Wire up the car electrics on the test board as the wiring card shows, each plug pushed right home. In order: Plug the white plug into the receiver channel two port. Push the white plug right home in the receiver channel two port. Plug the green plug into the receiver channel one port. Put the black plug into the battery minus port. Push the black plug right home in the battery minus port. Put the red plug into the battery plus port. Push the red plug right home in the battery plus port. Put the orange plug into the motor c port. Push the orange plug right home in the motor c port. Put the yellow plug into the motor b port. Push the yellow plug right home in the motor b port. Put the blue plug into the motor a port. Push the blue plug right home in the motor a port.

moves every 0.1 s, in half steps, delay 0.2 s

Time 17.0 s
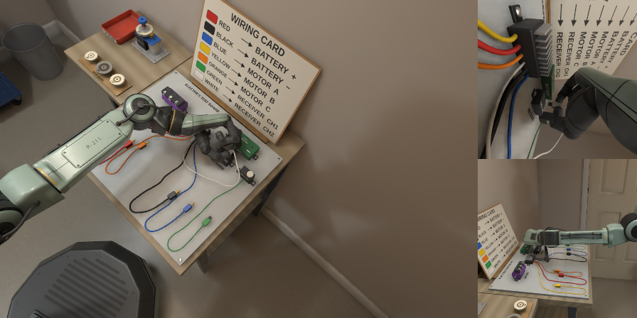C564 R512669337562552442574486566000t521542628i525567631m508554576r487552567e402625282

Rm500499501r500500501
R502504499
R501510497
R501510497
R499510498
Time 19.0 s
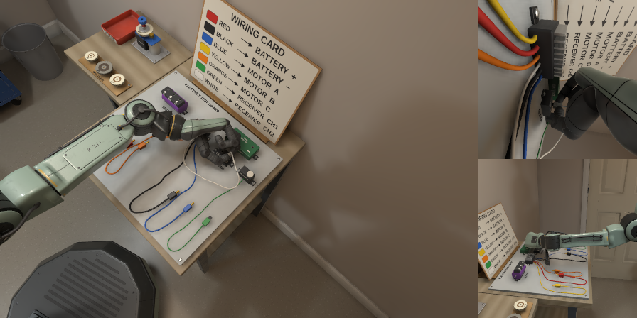C564 R512673337563552443573485566000t519543627i525567630m508554575r486552567e402625282

R498522497
R497520495
Rt508522488
hold
hold
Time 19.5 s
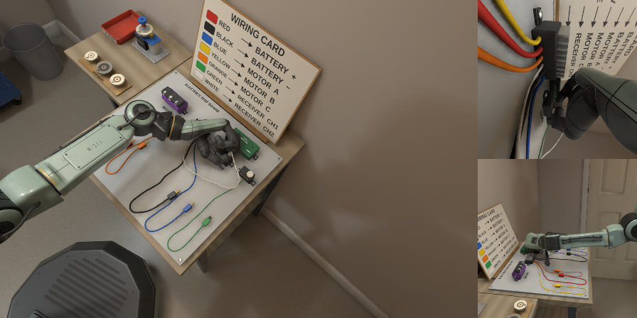C564 R512674337563552443573484566000t518543627i525567630m508554575r486552567e403624283

R498522497
R496524498
R496526498
R497528495
R497528495
hold
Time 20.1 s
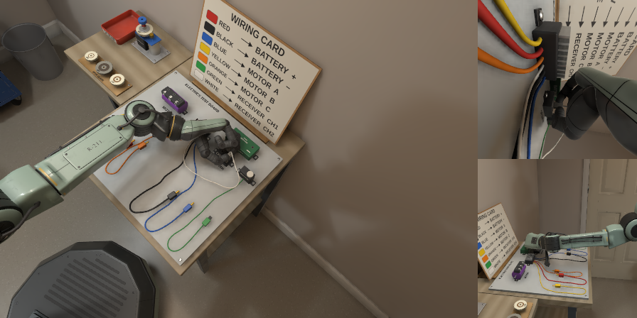C564 R512674337563552443573484566000t517543627i525567630m508554575r486552567e403624283

hold
R499514498t504511495i502488494
R502504499t501500500i500499500
R502502499t500499500i500499500
Ri500501500
R501502497t500501500
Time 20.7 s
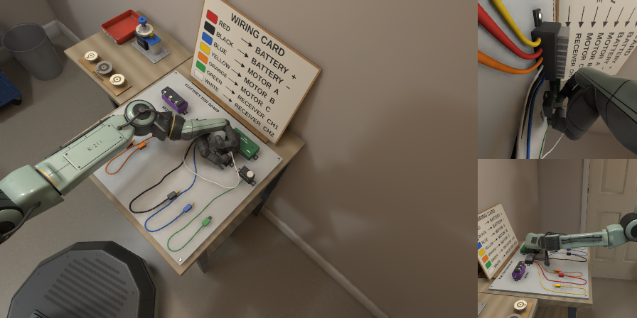C564 R512674337563553443573485566000t517542627i525567630m508554575r486552567e403625283

R502500499t500500499i500501499
R500494500500496500500t501496501i500505500m500500501r500500501
R500488500502492496500t503494502i499508500m500499506r500498506
R499484498504490495500t505495501m500499507
R496482498502490496500t504499500i499503500m500500507r500499506
